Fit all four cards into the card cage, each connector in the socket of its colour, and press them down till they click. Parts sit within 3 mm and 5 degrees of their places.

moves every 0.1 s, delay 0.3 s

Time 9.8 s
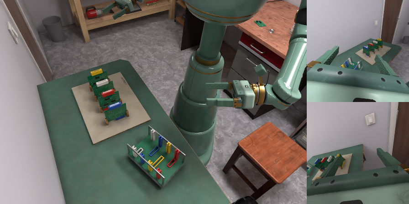C550 R441640524423524441441511580110e535577545 L542624365402515515520536591110e629585413

hold
R500499500 L500499500
Re502502502 Le502502501
Re504504503 Le503505501
Re506506504 Le505508502
Re508507506 L500499500e506510502
Re509508507 Le507512502
Re509509508 Le508514502
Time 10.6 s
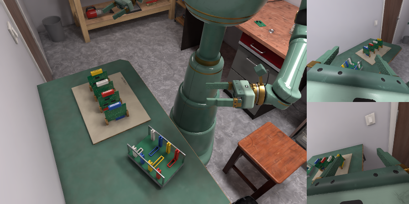C550 R441640524423525441441511580110e535578546 L542624365402515515520536591110e630586413

Re510510508 Le508515501
Re510511508 L500499500e508516501
Re509511509 L500499501e508517501
R500499500e509511509 Le508517500
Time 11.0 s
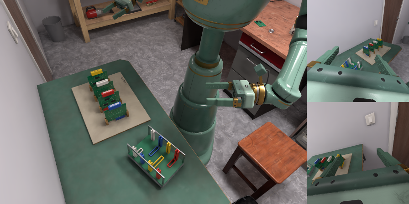C550 R441640524423525441441511580110e539581549 L542624365402515515520536591110e633591414

Re508511509 Le508517499
Re507510509 Le508517498
Re506510509 Le507517498
Re506510509 L499500501e506517498
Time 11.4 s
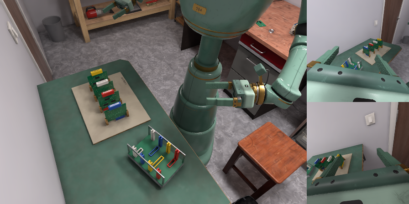C550 R441640524423525441441511580110e543586553 L542624365402515515520536591110e637599414

Re505509508 Le506516497
Re504508507 Le505513497
R501500500e503507505 Le504511497
R501501500e502505504 L500500500e503509498
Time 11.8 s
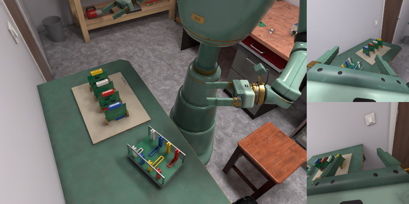C550 R441640524423525441441511580110e546591557 L542624365402515515519536591110e640606414

Re501504503 Le502507498
hold
hold
hold
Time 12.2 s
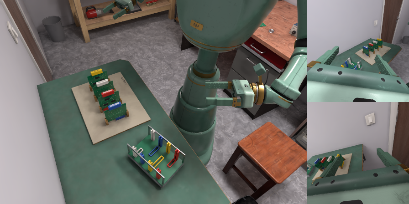C550 R441640524423525441441511580110e547593559 L542624365402515515519536591110e642611413

hold
hold
B501500506
B503501517
B504502530
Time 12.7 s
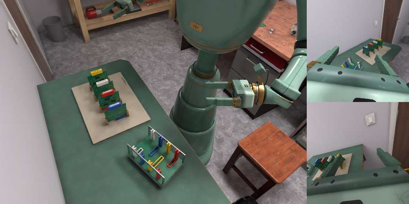C550 R441640524423524441441511580110e548594560 L542624365402515515519536591110e642612412

R499500499 B506502541
B508503551
B509504559
B509504567
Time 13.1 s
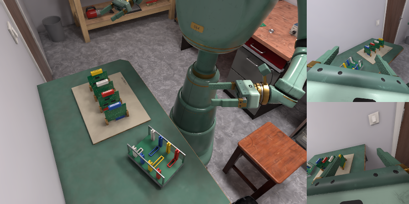C550 R439640519425524438439511578110e542594558 L545624364402515511516536592110e644612415

B510504572
B511504575
B511505576
B511505575
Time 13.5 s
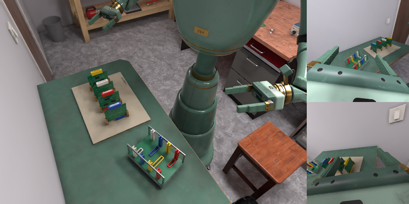C550 R429640489439524425425511565110e525594548 L563624357401515493498536593110e650612425

B511504572
B510504567
B508503559
B507503550
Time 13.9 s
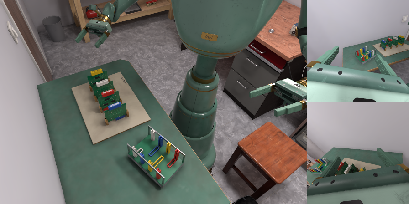C550 R425640451457524413412511546110e505594530 L586624354406515470477536590110e655612440

B506502541
B504501529
B503501517
hold
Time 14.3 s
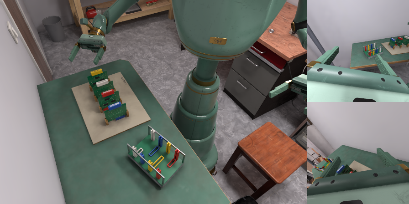C550 R428640422474524407405511529110e492594514 L604624355413515454461536585110e657612452

hold
hold
hold
hold
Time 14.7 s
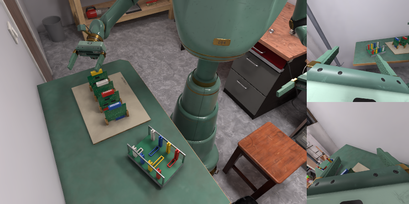C550 R430640412480524405403511524110e489594508 L610624356416515448456536582110e657612456

hold
R503501498500500500460
R507503495502501499460
R515507490508504494460
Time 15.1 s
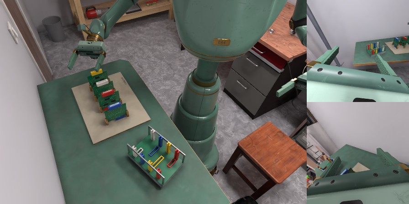C550 R430640412480524405403511524110e489594508 L610624356416515448456536582110e657612456

R522511486514507490470
R524512485517510488500
R523512486519513486500e425454491
R523514488521516485500e425464471
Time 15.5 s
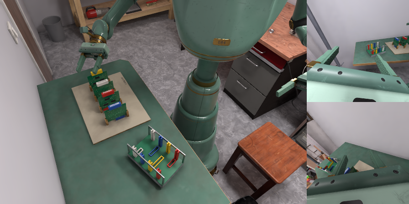C550 R435642409477533408405515529049e488592509 L610624356416515448456536582110e657612456

R525518489524518486500e441486458
R525518490525521488500
R525518491525523490500
R524519491523522493500
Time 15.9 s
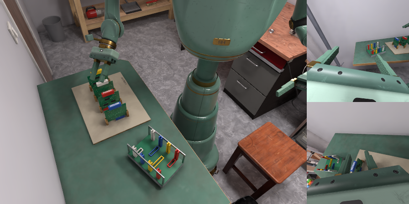C550 R446648403470562428418522553040e461576506 L610624356416515448456536582110e657612456

R523522490520521494500
R519522490515516496500
R512519492508508498500
R506514496503503499500
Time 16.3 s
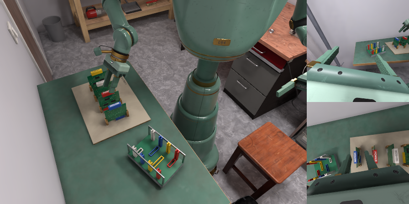C550 R456657399462586465443508582040e455589487 L610624356416515448456536582110e657612456

R502508499
R500504500
hold
hold
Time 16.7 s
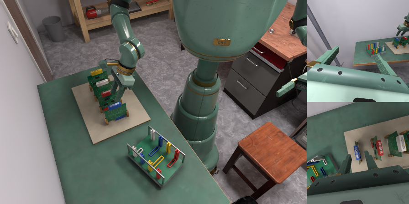C550 R461664397462590480453500588040e464603477 L610624356416515448456536582110e657612456

hold
hold
R500502499
R499506498
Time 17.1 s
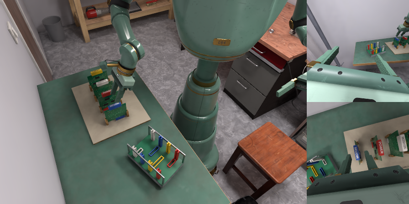C550 R461665397462590480453500588040e464604477 L610624356416515449456536582110e657612456

R498514495500500501500
R498521494
R496524494
R493524495
R492521497
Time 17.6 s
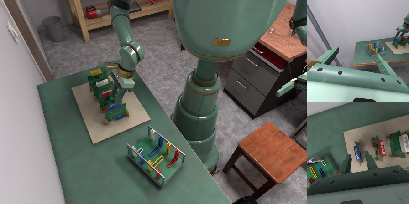C550 R460668395461590479453500588040e465604475 L610624356416515448456536582110e657612456

R494517498500500500492
R497510498
R499504499
R500501500
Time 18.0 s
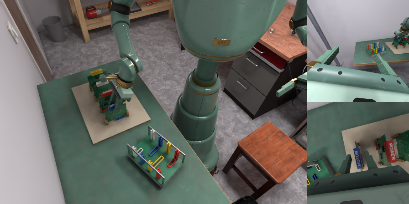C550 R458679393461590480453500588040e465606471 L610624356416515448456536582110e657612456

hold
hold
R500500500500500500468
hold
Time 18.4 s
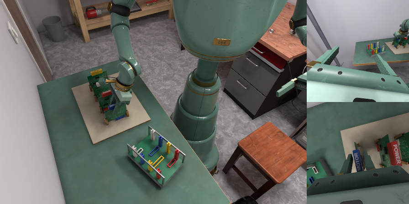C550 R457682393461590480453500589032e465607470 L610624356416515449456536582110e657612456

hold
hold
R500499500
R500496500
R500490500
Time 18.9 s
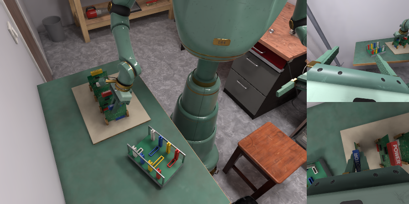C550 R457682393461590480453499588013e465607470 L610624356416515449456536582110e657612456

R500478500e499498506
R502467498
R508461491
R515461483500498501500
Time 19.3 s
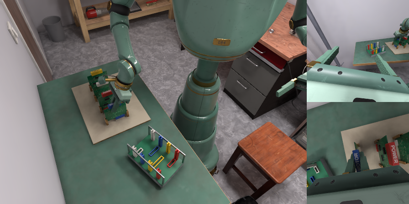C550 R457680393461590480453499588013e465606470 L610624356416515449456536582110e657612456

R523467474500495500500
R529475467500493500500
R532481463500491500500
R533485462500491500500
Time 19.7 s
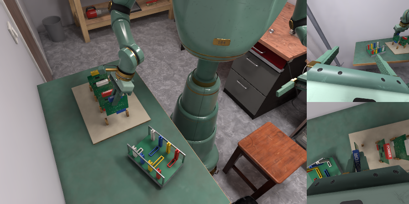C550 R462663388461589478451500587013e466607470 L610624356416515448456536582110e657612456

R534489461500491499500
R534492461500490499500
R535495461499490500500
R535497462499491500500
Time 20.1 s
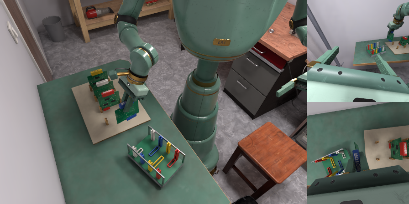C550 R475655372464590474441499580013e473613456 L610624356416515448456536582110e657612456

R532501464499493499500
R528504469500495499500
R519506479
R510506489
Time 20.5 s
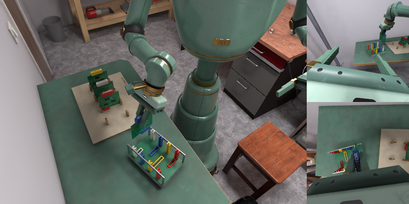C550 R490653354468590469430499572013e481615439 L610624356416515448456536582110e657612456

R504505496
R501503500
hold
hold
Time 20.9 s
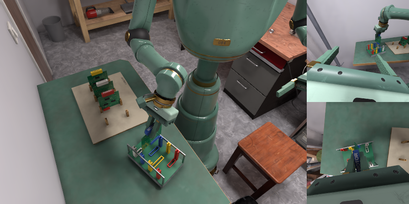C550 R498656346470590469428500569013e486615429 L610624356416515448456536582110e657612456

hold
R499504501
R498509501
R499513501500500501500
R500515501
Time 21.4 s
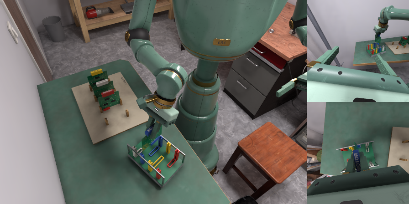C550 R498657346470590469428500569013e486615429 L610624356416515449456536582110e657612456

R500514501
R500512501
R499508500
R499504500
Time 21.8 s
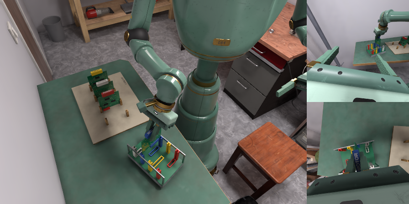C550 R497662346469590469428499569013e485615429 L610624356416515449456536582110e657612456

R500501501500500500500
hold
hold
hold
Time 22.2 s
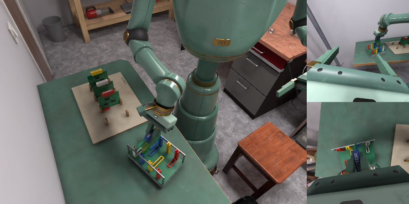C550 R497666346469590468428500569013e485614430 L610624356416515449456536582110e657612456

R500504500
R500510500
R499517500
R500522501
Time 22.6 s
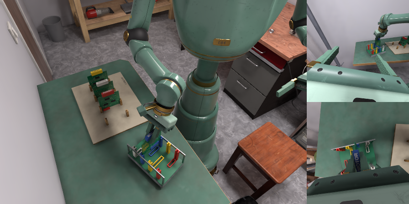C550 R497666346469590468428500569013e485615430 L610624356416515449456536582110e657612456

R500522501
R499519500
R499515500
R499514501
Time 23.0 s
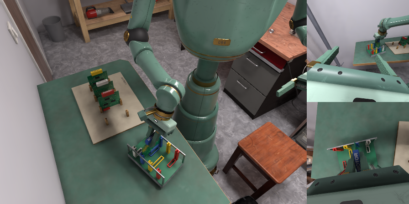C550 R497673346468589468428500570013e485614429 L610624356416515448456536582110e657612456

R499514501
R500512501
hold
hold
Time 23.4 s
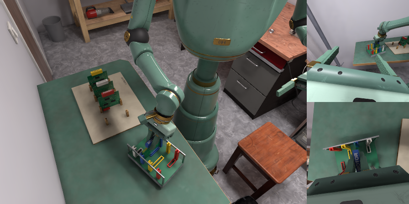C550 R497677346469589468428500569013e485614428 L610624356416514448456536582110e657612456

R499506501
R499501501500500500515
R500500501
hold
hold
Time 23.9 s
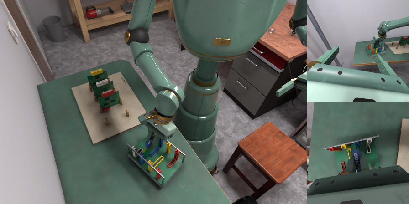C550 R497677346469589468428500569013e485614428 L610624356416514448456536582110e657612456

R500498500
R500495500
R499489500
R500475500
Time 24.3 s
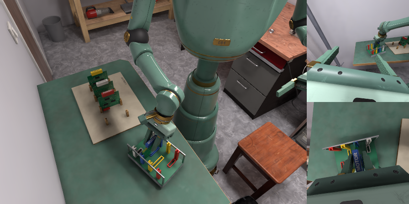C550 R497678347469589468428499569028e485614428 L610624356416515448456536582110e657612456

R499463502
R492464510e497502513
R484472520501501499500
R476481532502503496500
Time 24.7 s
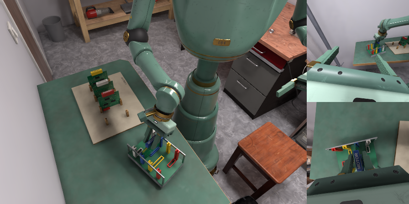C550 R497672346469589468428500569028e485614429 L610624356416515449456536582110e657612456

R470489541504505494512
R467495546506506492500
R467498546507507491500
R467500546507508491500
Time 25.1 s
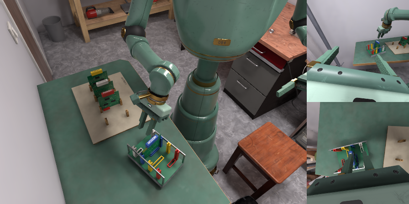C550 R491659355471591469429501571028e480615438 L610624356415515449456536582110e657612456

R467502546507508491500
R468504547508508490500e480485537
R468506547508508491500e483483535
R468507546508508491500e484481533
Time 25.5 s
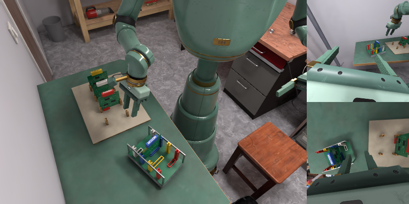C550 R477657374480596480437503578040e470612455 L610624356415515449456536582110e657612456

R468509545508508492500e486480531
R470513543507506493500e491483528
R472515539505504495500e497487524
R480515527503503498500
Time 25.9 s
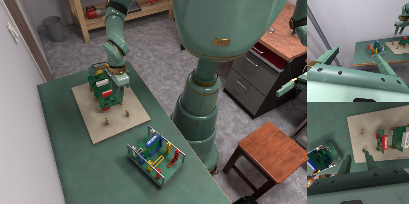C550 R463660395492599492447503585040e462604471 L610624356415515449456536582110e657612456

R489513515
R495509506
R499504502
hold
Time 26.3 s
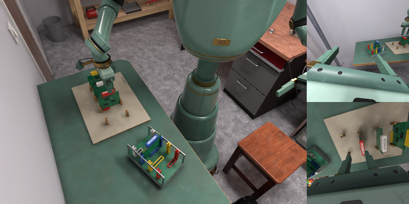C550 R452666411500600499454501589040e460598481 L610624356416515449456536582110e657612456

R500500500
hold
R500500500
hold
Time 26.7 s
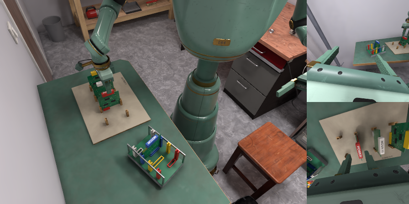C550 R451668412500600500454500589040e461599482 L610624356416515449456536582110e657612456

R500504500
R499509501
R499518501
R499525500500500501500
R499526500
